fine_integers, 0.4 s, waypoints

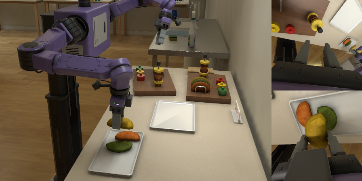R 376 -522 109, -10 15 -98, 9 -98 -15, 54. L 422 105 261, -10 -46 -88, 43 -82 38, 38. Base. Camera 672 -1480 649, -21 90 -39, 97 23 1
37598,-52163,10882,-29836,-1454,1353,5389,42186,10507,26136,26237,5552,-2796,3799,0,0,0

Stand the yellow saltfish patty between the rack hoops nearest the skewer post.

38843,-35193,17933,-27136,-2970,3613,5222,42619,-4822,26925,21239,6018,-4140,3799,-9,0,-1
